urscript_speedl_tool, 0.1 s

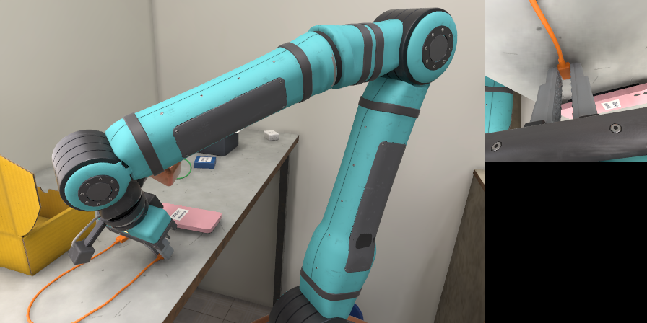R -137 372 527, 25 86 45, -87 0 49, 11. Base. Camera 1248, 0 36 93, 100 -1 0

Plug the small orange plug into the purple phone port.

speedl(in_tool([-0.017, 0.001, -0.013, 0.00, 0.00, 0.00]), a=5)
rq_move(254)
set_base([0.000, 0.000, 0.00])
